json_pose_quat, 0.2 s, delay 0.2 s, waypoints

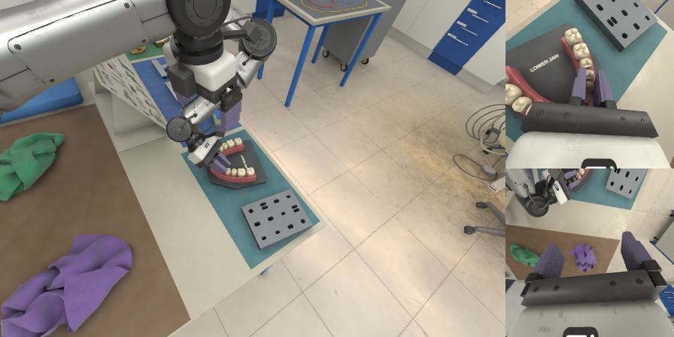R 519 39 400, 2 11 -99, 100 8 3, 94. L 473 135 71, 78 26 -57, 32 -95 0, 15. Base. Camera 761 -172 676, -29 50 -82, 75 65 13
{"right": {"position": [0.519, 0.039, 0.400], "rotation": [0.028, -0.677, -0.734, -0.047], "gripper": 0.094}, "left": {"position": [0.473, 0.135, 0.071], "rotation": [0.075, -0.876, -0.144, -0.455], "gripper": 0.015}, "base": [0.000, 0.000, 0.000]}

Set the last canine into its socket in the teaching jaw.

{"right": {"position": [0.519, 0.039, 0.399]}, "left": {"position": [0.473, 0.135, 0.067], "gripper": 0.028}, "base": [0.000, -0.001, -0.001]}
